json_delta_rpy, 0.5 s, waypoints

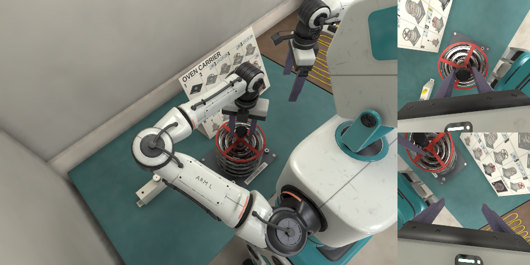R 365 -164 263, 0 0 -100, 78 -62 0, 116. L 348 66 194, 0 0 -100, -78 -62 0, 51. Base. Camera 31 403 895, 49 -27 -83, -58 -81 -8

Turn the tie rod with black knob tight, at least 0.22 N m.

{"right": {"position": {"x": 0.0, "y": 0.0, "z": 0.1}}, "left": {"position": {"x": -0.1, "y": 0.2, "z": 0.5}, "rotation": {"roll": -0.2, "pitch": 0.3, "yaw": 62.8}}, "base": {"forward": 0.1, "left": 0.0, "turn_left": 0.0}}
